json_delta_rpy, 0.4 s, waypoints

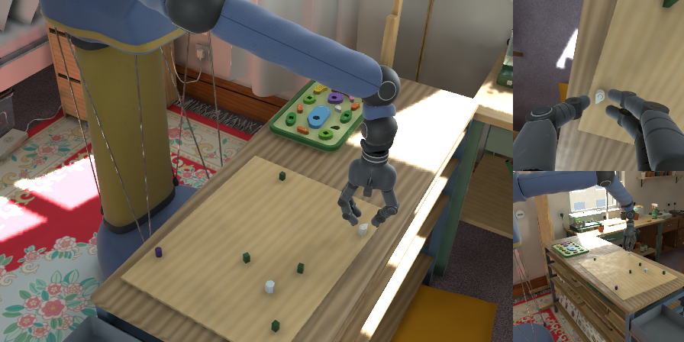R 935 -200 65, 0 0 -100, -95 -31 0, 27, tips 0 -26 177, 15 24 178, -15 24 178. Base. Camera 1455 -1329 1185, -47 62 -63, 79 61 1

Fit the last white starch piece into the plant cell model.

{"arm": {"position": {"x": 0.0, "y": 0.6, "z": -26.9}, "rotation": {"roll": -0.4, "pitch": 0.1, "yaw": -1.3}, "grip": 0.17, "thumb": {"thumb_x": 0.0, "thumb_y": 1.0, "thumb_z": 0.0}, "index": {"index_x": 0.0, "index_y": -1.0, "index_z": 0.0}, "middle": {"middle_x": 0.0, "middle_y": -0.4, "middle_z": 0.0}}}
